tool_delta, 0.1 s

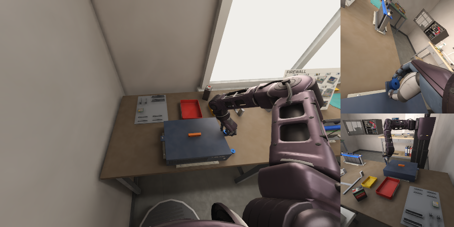R 309 551 361, 0 100 0, 84 0 -55, 28, tips 12 19 104, 20 59 105, 6 60 106, -8 34 55, -18 33 48. Base. Head -12 48. Camera 655, 0 74 67, 100 0 0

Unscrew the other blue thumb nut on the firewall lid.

R500500500500500503499t500500500i500500500m500499500r500500499l500500501 B500500500
